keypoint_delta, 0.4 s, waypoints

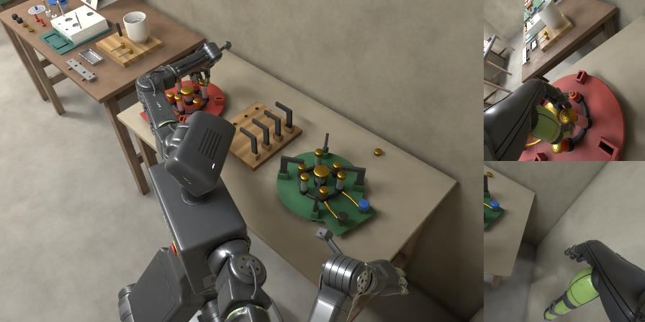R 237 927 403, 0 100 1, 92 -1 40, 96, tips 15 -12 123, 21 106 124, 4 106 125, -13 107 122, -28 104 102. L -230 1128 1418, 2 100 0, 73 -1 -68, 22, tips 15 -28 124, 24 -64 126, 6 -64 125, -10 -42 56, -22 -42 51. Base. Camera 2082, -4 76 65, 100 6 0

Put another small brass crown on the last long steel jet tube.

R500500500 L500511500489500509511499489t502479494i498513496m500508497r500500500l500500500 B500500500
